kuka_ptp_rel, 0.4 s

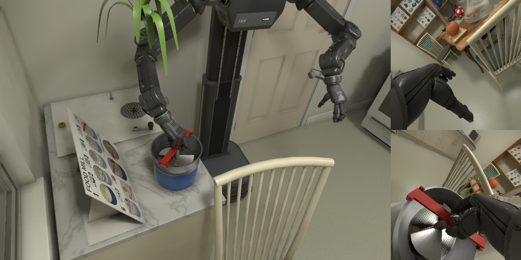R joints 8 57 -14 74 92 -55 -63, 464 -448 172, 1 -2 -100, 73 68 -1, 28, tips 13 18 104, 20 58 106, 5 59 105, -9 36 47, -18 35 43. L joints 47 44 -66 108 27 -72 62, 533 159 256, 0 0 -100, -100 0 0, 81, tips 13 10 103, 18 -89 104, 3 -89 105, -11 -90 102, -24 -88 86. Torso joints 937. Base. Camera 1179 -667 898, -70 28 -65, 33 94 6

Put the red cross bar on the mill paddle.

R: PTP_REL {A1 -1.05, A2 0.30, A3 0.21, A4 1.25, A5 -0.67, A6 1.35, A7 2.66}
R: GRIP(12.0)
